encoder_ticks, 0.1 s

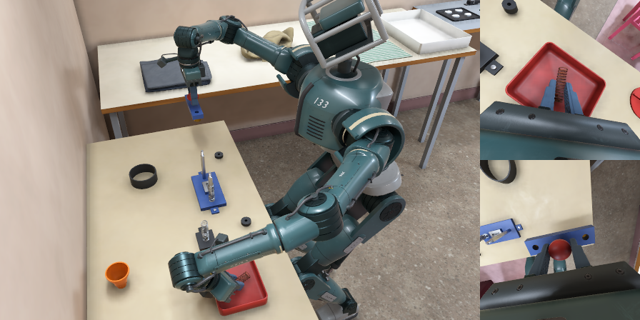R joints 112 50 -88 101 -72 105 -126, 435 -232 996, -1 0 -100, 0 -100 0, 38. L joints 95 42 -116 48 125 -110 29, 468 375 824, -57 -25 -79, -41 91 1, 17. Torso joints 266. Base. Camera 614 945 1691, -21 -74 -63, -96 28 -1
3319,2613,1043,3195,1228,3247,612,38,3129,2527,732,2597,3474,792,2373,17,266,0,0,2048

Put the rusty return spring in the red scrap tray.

3320,2612,1043,3194,1229,3248,612,25,3121,2524,733,2592,3472,797,2370,7,266,0,0,2048
